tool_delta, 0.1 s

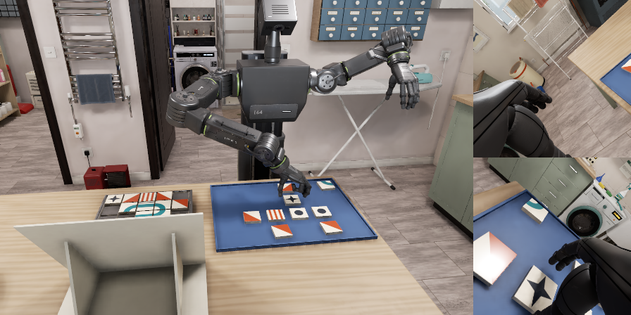R 187 577 918, 0 100 0, 100 0 6, 67, tips 12 -1 104, 20 79 105, 5 79 105, -8 34 55, -18 33 50. L 505 288 1005, 0 100 0, -13 0 99, 81, tips 13 10 103, 18 -89 104, 3 -90 105, -11 -90 102, -24 -88 86. Base. Camera 1475, 0 44 90, 100 0 0

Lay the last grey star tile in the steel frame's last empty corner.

R500500515500500500482t501512500i500488500m500489500r500500500l500500499 B500500500
